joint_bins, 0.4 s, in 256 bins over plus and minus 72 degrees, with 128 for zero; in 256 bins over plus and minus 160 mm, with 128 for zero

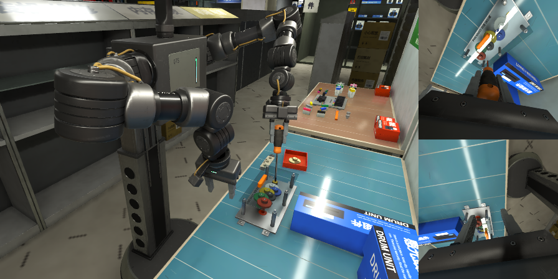R joints 103 56 -111 129 -62 4 -108, 406 -275 206, 0 28 -96, -100 0 -1, 55. L joints 114 13 -119 111 -41 3 -58, 498 14 261, 14 -34 -93, 92 40 -1, 32. Torso joints 807. Base. Camera 622 -814 661, -38 81 -45, 90 44 2

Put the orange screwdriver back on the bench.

118 118 139 126 149 129 136 127 119 139 129 139 145 119 101 3 129 128 128 128
